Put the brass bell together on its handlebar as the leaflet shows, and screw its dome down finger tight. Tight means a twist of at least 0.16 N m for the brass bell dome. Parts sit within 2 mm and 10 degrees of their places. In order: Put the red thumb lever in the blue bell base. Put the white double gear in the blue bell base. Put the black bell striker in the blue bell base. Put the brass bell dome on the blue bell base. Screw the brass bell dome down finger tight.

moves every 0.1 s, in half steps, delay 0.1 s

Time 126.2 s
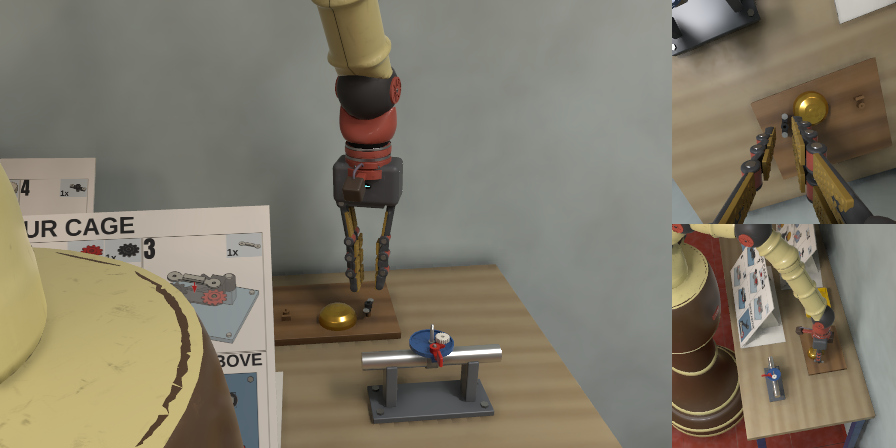C523 R510607453500600500403500523021e484450399

R500490500500538500500
R499490499500558500500
R500492497500574500500
R500496497500582500500
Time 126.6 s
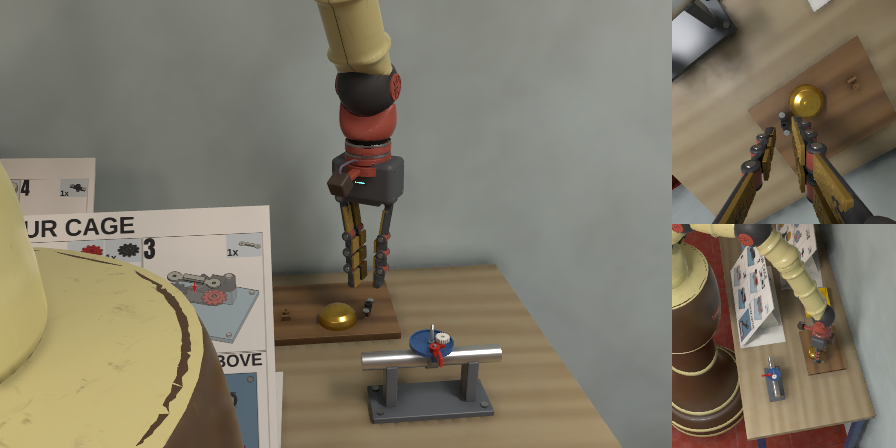C523 R510606453500600499418500558021e484449399

R501496499501584501500
R500496497501582501500
R500494497500582500500
R499494499500582500500
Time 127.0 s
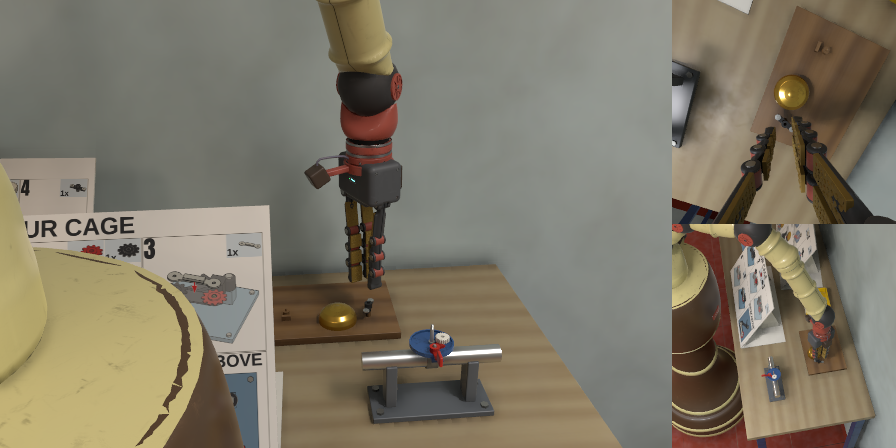C523 R511606453500600500464500593021e484449399

R500494500500584500500
R500496497500584500500
R500496497500584500500
R500496497500584500500
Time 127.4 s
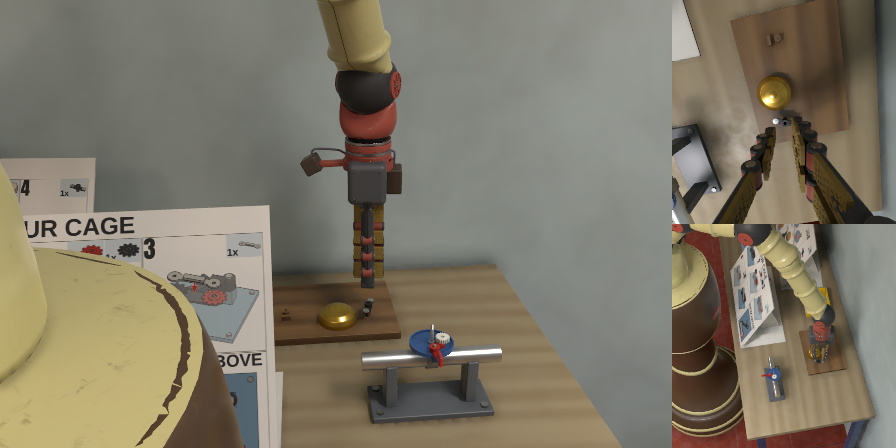C523 R510606453500600499515501599021e484449399

R500494500501582501500
R499496499501582501500
R500496497500584500500
R500496497500584500500
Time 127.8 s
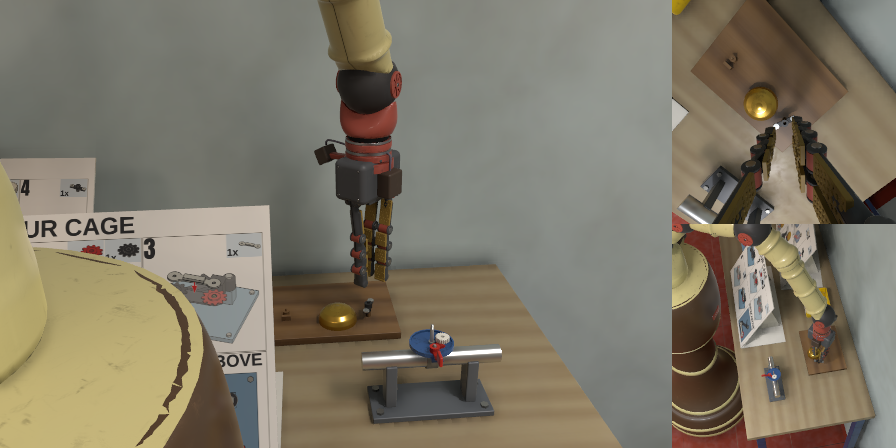C523 R510605453500600500573501568021e484449399

R500494500500582500500
R500496500500582500500
R501498499500584500500
R500500497500584500500
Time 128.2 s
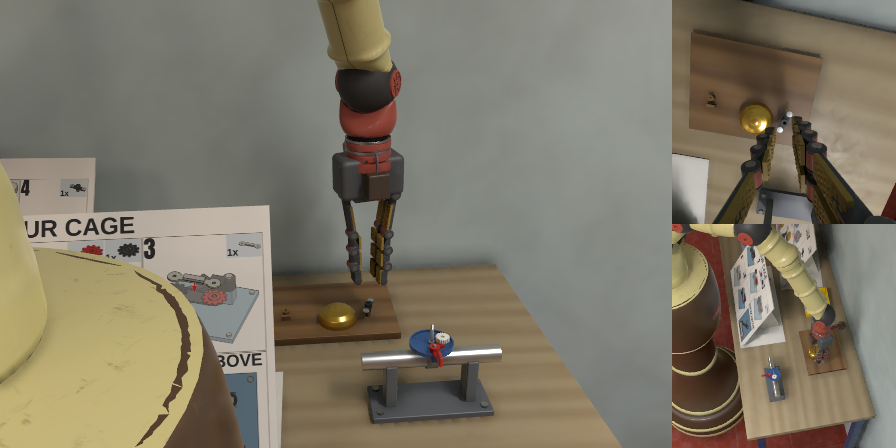C523 R510605454500600500597500523021e484449399

R500500497500578500500
R499504499500554500500
R499508499500530500500
R500506497
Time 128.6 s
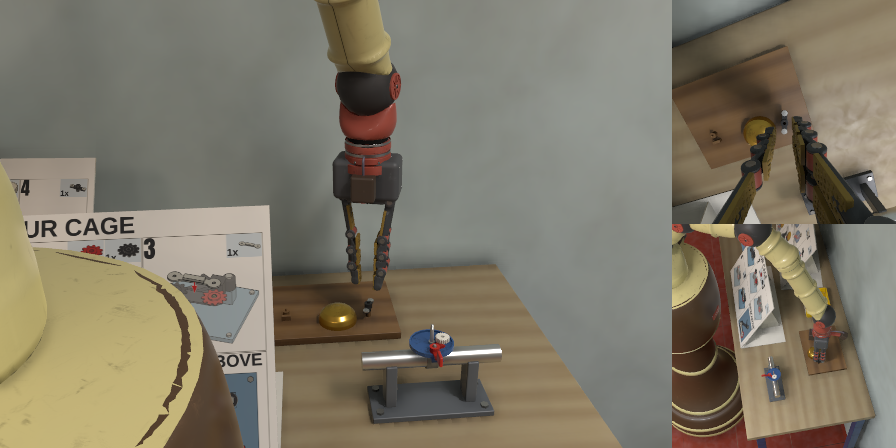C523 R510607454500600499597500475021e484450400

hold
hold
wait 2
R500512497
R500526497
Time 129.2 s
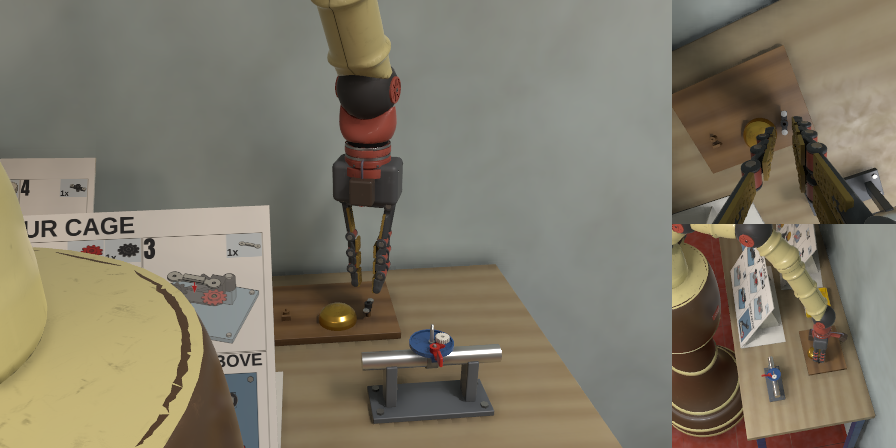C523 R510607454500600499597500474021e484451400

R499538496
R501536499
R500530497
R500520497
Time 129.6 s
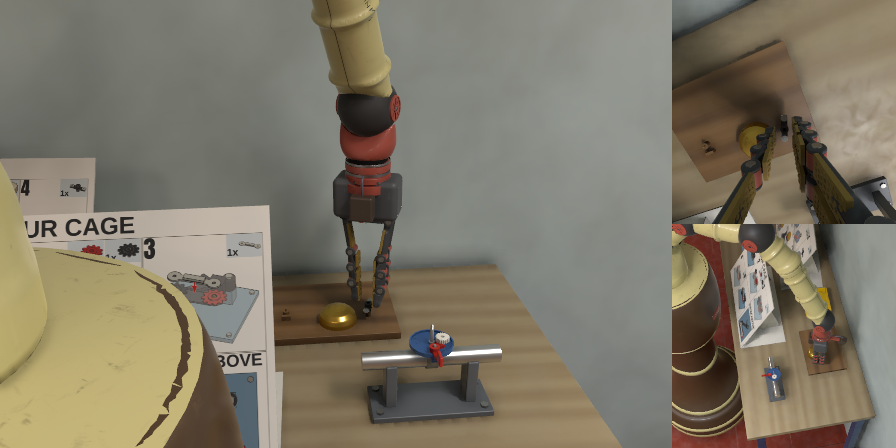C523 R510615454500600499597500474021e486457402

R499508496
R499502496
hold
R500498497501500499486
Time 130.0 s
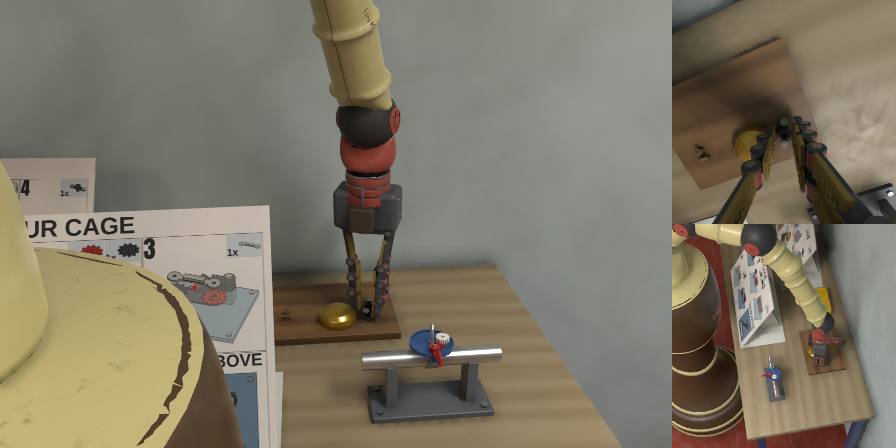C523 R510617454500600499597500474021e486459403

hold
hold
hold
hold
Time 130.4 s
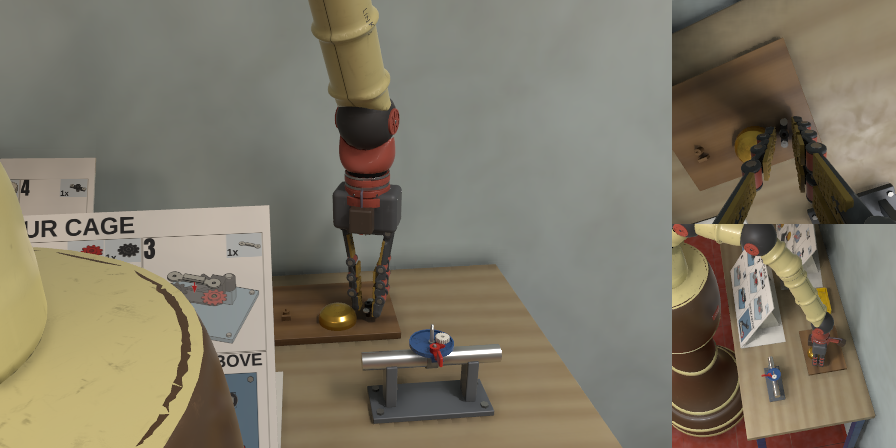C523 R510617453500600500597500474015e486458403

hold
hold
hold
R499494499501500501497
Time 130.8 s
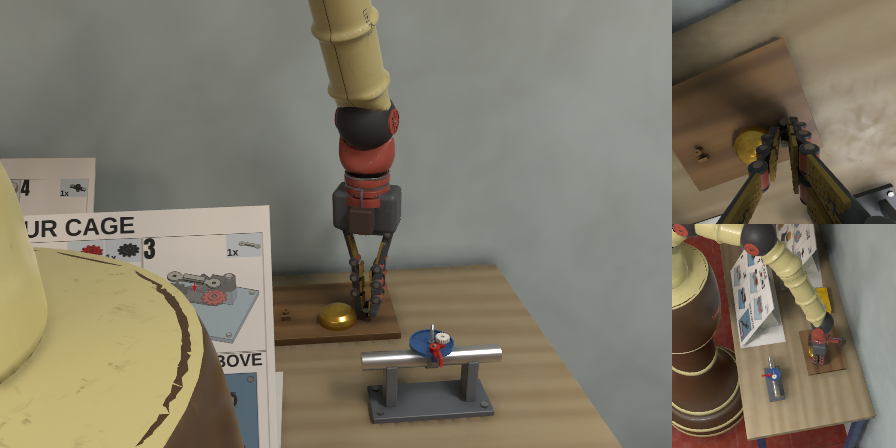C523 R510617453500600500597500474010e486458403

R499486499501500501497
R500476497500500500497
R501466499500500500497
R501460499500500500497
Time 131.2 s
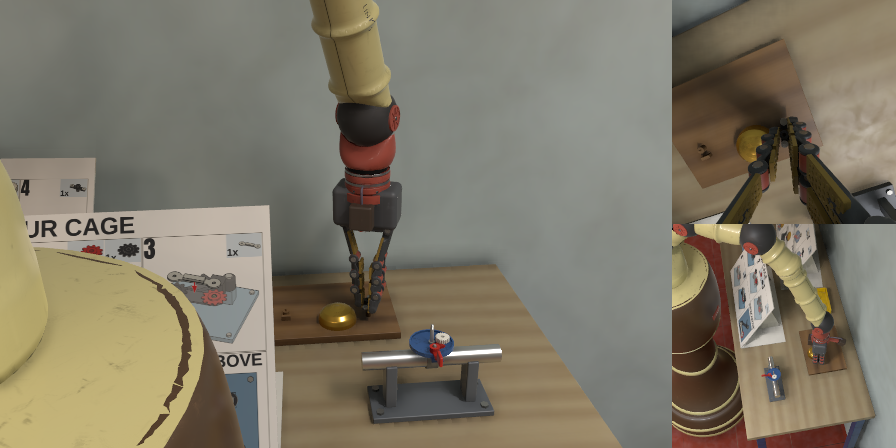C523 R510615453500600500597500474010e485455401

R501460499500500500497
R499466496499500501497
R500474497500500500497
R501480499500500500497
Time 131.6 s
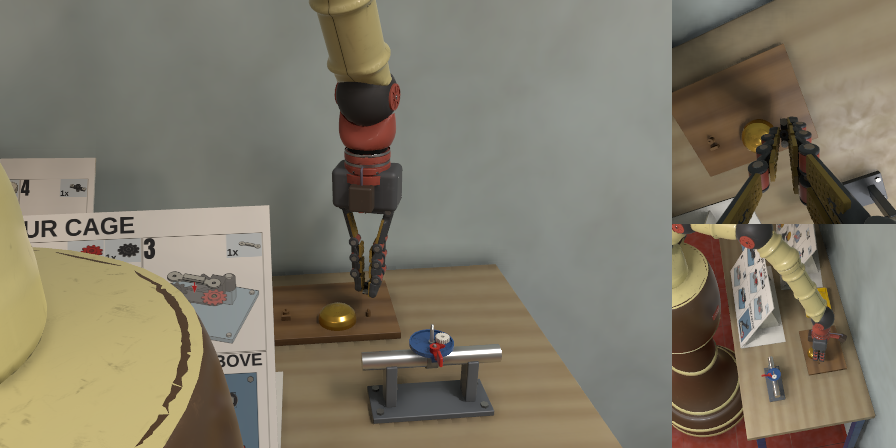C523 R510608454500600500597500474010e484450399

R500488497500500500497
R500492500500500500497
R500496497500500500497
R500496497500500500497
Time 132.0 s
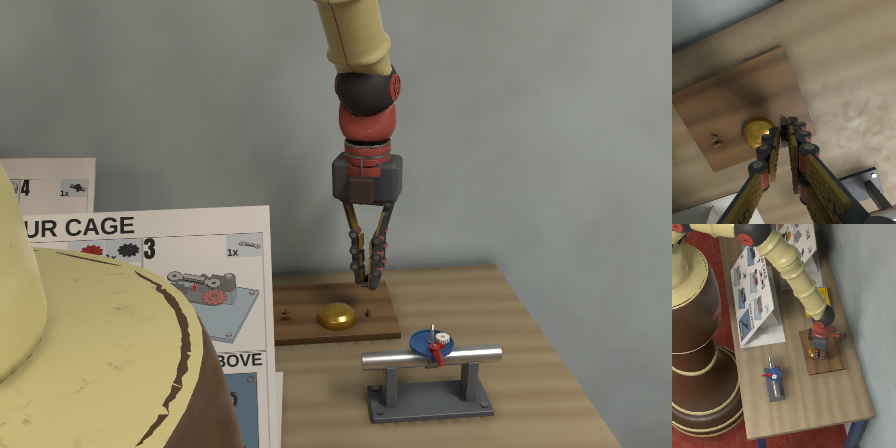C523 R510606454500600500597500474010e484450399

R500496497500500500497
R500496497500500500497
R500496497500500500497
R500496497500500500497
R499496499500500500497
R499496499500500500497
R500496497500500500497
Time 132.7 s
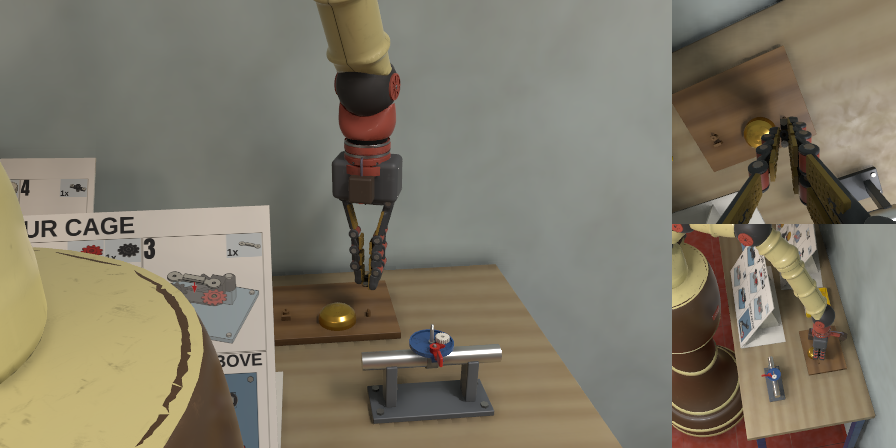C523 R510606454500600500597500474010e484450399

R500496497500500500497
R501488489500494500497
R503474476500484500500
R505456458501462501497
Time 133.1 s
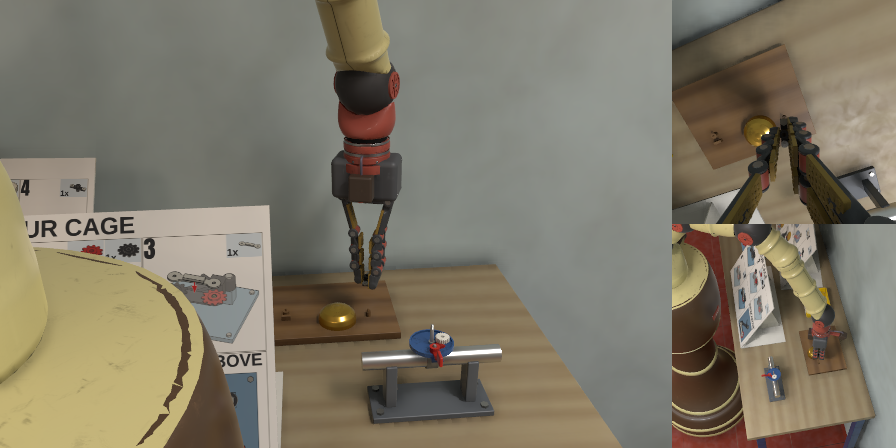C523 R510604452500600500598500479010e484447398

R508444442500438500497
R513442433500422500497
R515450433500414500497
R518460436499412501497
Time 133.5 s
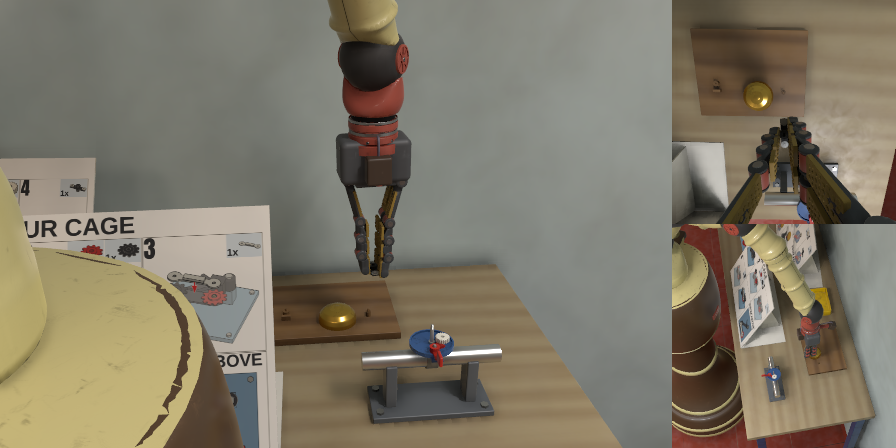C523 R512594441500600501598500521010e484438391

R521470436497412500500
R524478436499412499500
R525484435499412499500
R528486432499412499500
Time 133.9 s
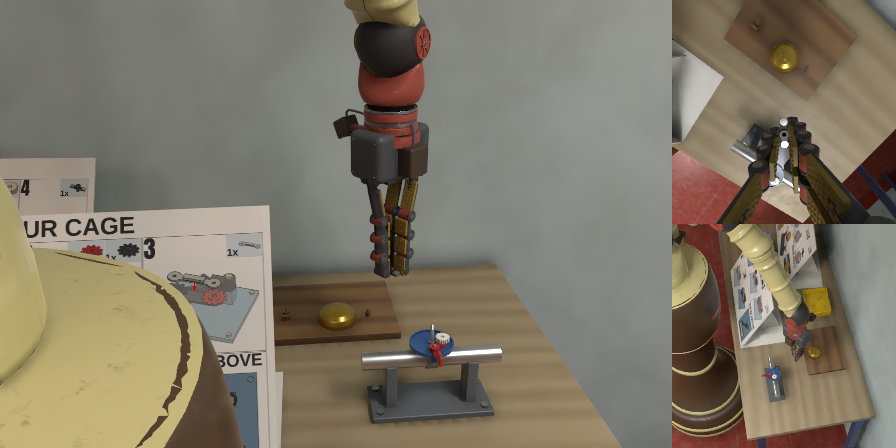C523 R517589427500600500561500579010e487430380

R533492428499414499500
R534498424499418499497
R536504423499426499497
R531508438499444499497
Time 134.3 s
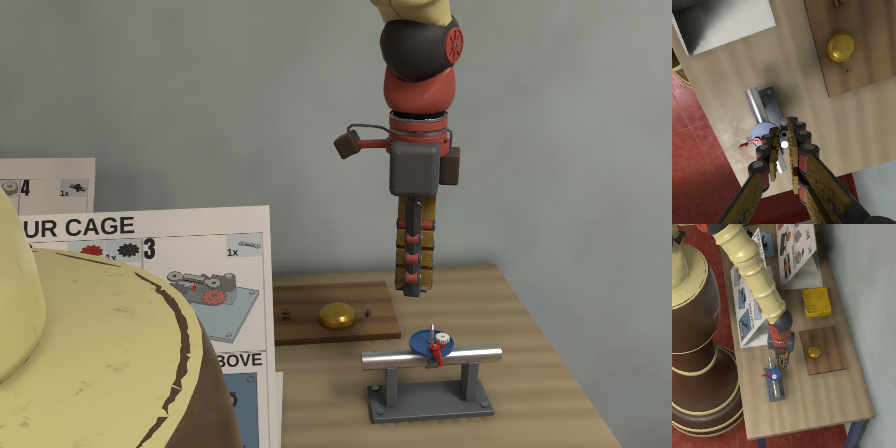C523 R524588412500600501508499600010e491427372

R520516456497468500500
R507514478499486499500
R501506492
hold
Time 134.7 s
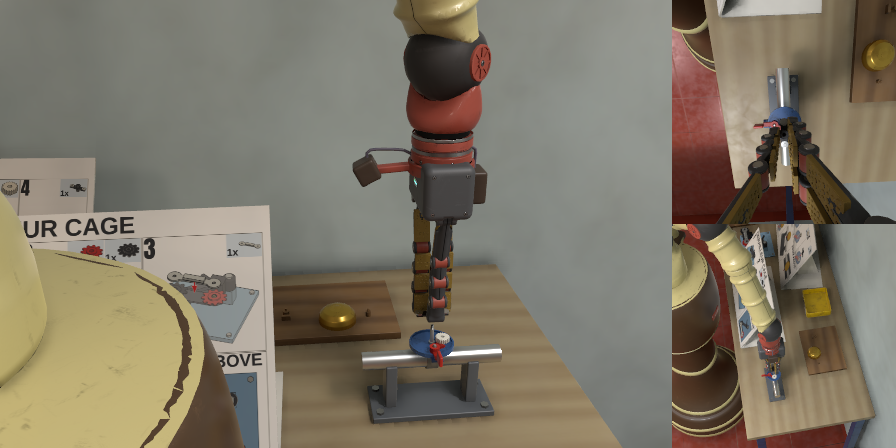C523 R527591406500600500492500600010e494429371

R497496500
hold
hold
hold
hold
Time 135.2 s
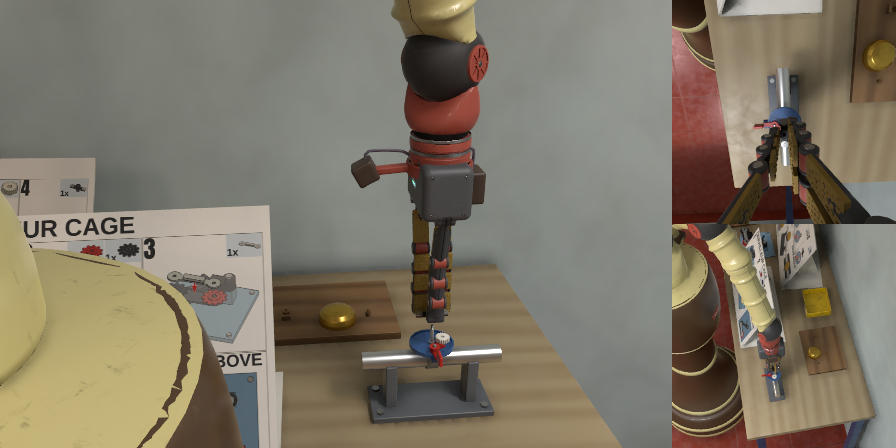C523 R527591406500600500492500600010e494429371

hold
R497498500
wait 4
R499500499
R501504499
R501508499
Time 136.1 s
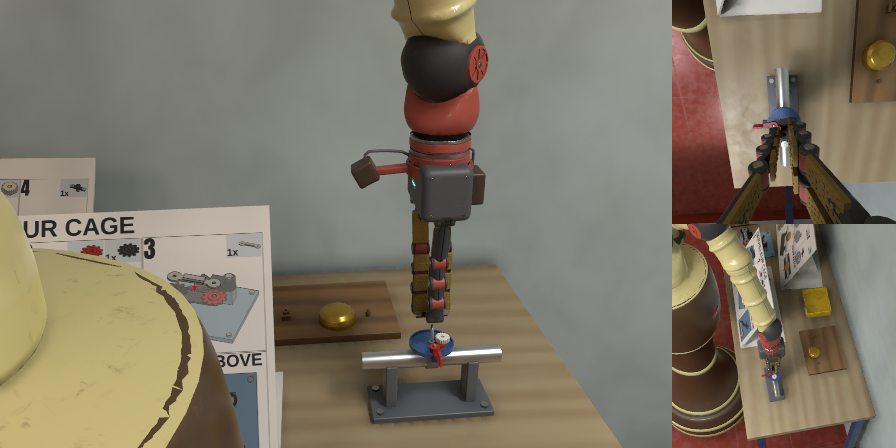C523 R527592407500600500493500600010e495429371

R499508499
R496508498
R496506498
R499506499
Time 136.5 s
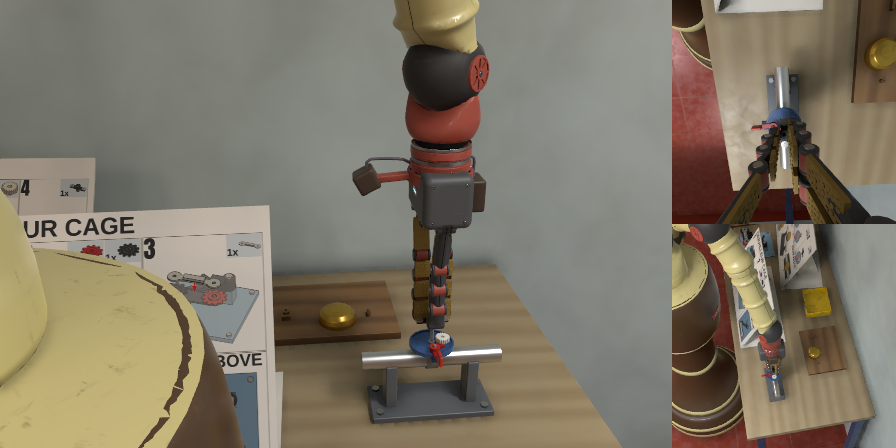C523 R527594407500600500493500600010e495430372

R499508499
R497510497
R496510498
R497508500
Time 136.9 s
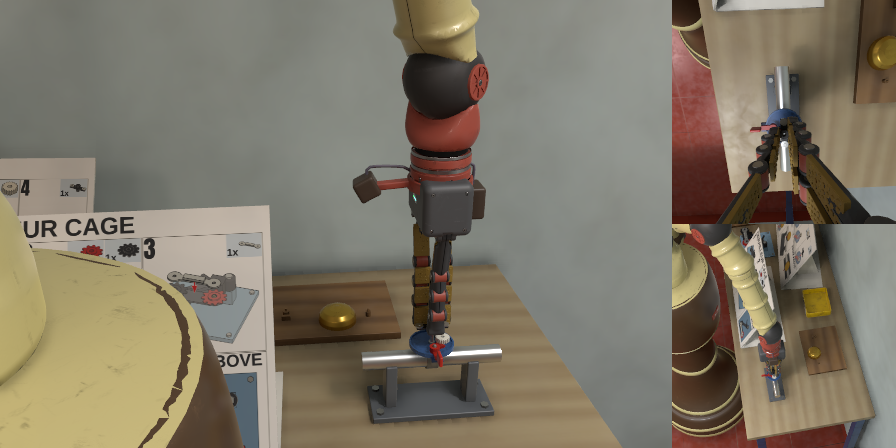C523 R528596407500600500493500600010e496433373

R497506500
R497508497
R497508497
R497508500
